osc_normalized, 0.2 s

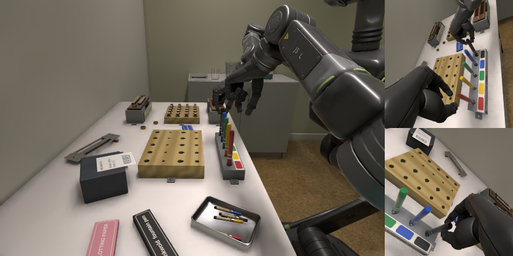R 411 -162 141, 0 0 -100, 100 7 0, 2, tips 14 34 124, 16 59 126, 7 44 73, -10 40 65, -22 39 58. L 387 79 223, 0 0 -100, -58 81 0, 5, tips 15 -32 124, 15 -61 126, 7 -43 74, -10 -40 66, -22 -39 59. Base. Camera 522 641 402, 1 -92 -39, -100 -1 1

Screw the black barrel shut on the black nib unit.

[0.003, 0.005, 0.000, 0.004, 0.004, -0.642, 0.99, 0.004, 0.009, 0.001, 0.000, 0.000, 0.000, 0.000, 0.001, -0.008, 0.000, 0.000, -0.008, 0.003, 0.003, -0.008, 0.002, 0.003, -0.001, 0.000, 0.000, 0.000, 0.88, 0.000, 0.000, 0.000, 0.000, 0.000, 0.000, 0.000, 0.000, 0.000, 0.000, 0.000, 0.000, 0.000, 0.000, 0.000, 0.000, 0.000, 0.000]
